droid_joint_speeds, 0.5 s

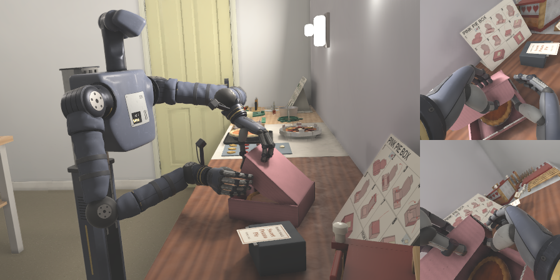R joints 13 17 -49 109 -67 -78 153, 557 -130 938, 98 19 -11, 21 -96 20, 30, tips 15 24 124, 21 69 125, 5 69 125, -12 70 121, -28 71 110. L joints 81 19 -83 102 43 -73 79, 559 -67 981, 7 -22 -97, -98 18 -11, 49, tips 15 -15 124, 21 -78 126, 4 -79 126, -12 -78 121, -28 -80 109. Torso joints 675. Base. Camera 872 -1203 1298, -36 91 -21, 93 36 -7

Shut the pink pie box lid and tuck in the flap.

[-0.04, 0.12, 0.06, 0.19, 0.37, 0.08, -0.31, 0.69, 0.000, 0.000, 0.000, 0.000, 0.000, 0.000, 0.000, 0.000, 0.000, 0.000, 0.000, 0.000, 0.000, 0.000, 0.000, 0.00, 0.00, 0.00, 0.00, 0.00, 0.00, 0.00, 0.65, 0.001, -0.005, 0.000, 0.000, 0.000, 0.000, -0.001, 0.004, -0.001, 0.000, 0.000, 0.000, 0.000, 0.000, 0.000, 0.000, 0.000, 0.000, 0.000]
